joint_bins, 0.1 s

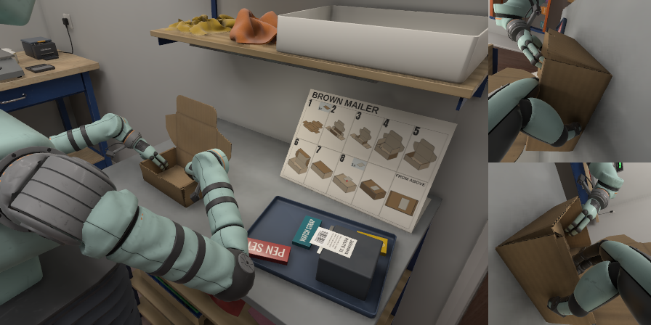R joints 38 35 -37 109 70 -61 -24, 490 -36 850, 45 15 -88, 6 98 20, 41, tips 13 14 104, 18 70 105, 3 65 105. L joints 26 40 -18 100 99 -68 -60, 501 167 819, 45 -21 -87, 4 98 -21, 5, tips 10 -33 102, 18 -49 104, 4 -52 104. Torso joints 226. Base. Camera -60 -647 1415, 66 53 -52, 62 -78 -1

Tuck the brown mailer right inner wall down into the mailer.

125 128 128 127 125 131 125 101 128 130 128 128 126 128 128 127 128 128 128 128 128 128 128 128 2 128 128 128 128 128 128 128 128 128 128 128 128 128
